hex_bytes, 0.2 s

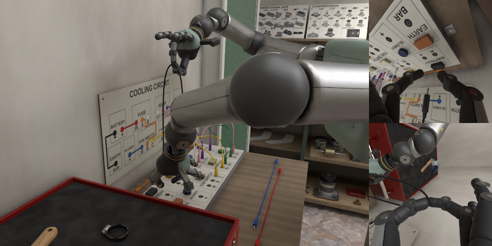R -31 80 809, -37 41 -83, -17 -91 -38, 0, tips 0 -12 129, 23 78 145, 0 2 132, -23 78 145. L -47 425 786, -17 84 52, -89 10 -44, 23, tips 0 21 144, 23 -103 129, 0 -20 146, -23 -102 129. Base. Camera 544, 0 29 96, 100 -1 0

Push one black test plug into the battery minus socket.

800800800800800800FF2800800800800800800800800800800800800800800800800800800D02800800800800800800800800800800800800800800800
